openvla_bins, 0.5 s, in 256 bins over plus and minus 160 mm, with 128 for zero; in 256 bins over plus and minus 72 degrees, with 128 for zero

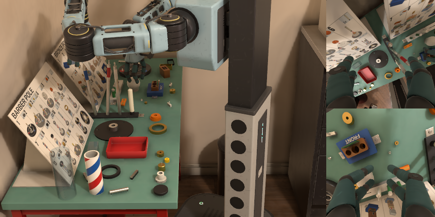R -117 -132 2014, 4 89 45, -43 42 -80, 28, tips 19 -22 131, 19 22 131, -19 22 131, -19 -22 131. L -288 -193 1733, 5 88 47, 54 -42 73, 112, tips 19 66 131, 19 -66 131, -19 -66 131, -19 66 131. Base. Camera 906, -5 -88 -47

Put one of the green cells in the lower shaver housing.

75 144 112 125 51 87 64 128 128 128 128 128 128 128 128 128 128 128 128 128 128 128 128 128 128 255 128 128 128 128 128 128 128 128 128 128 128 128 128 128 128
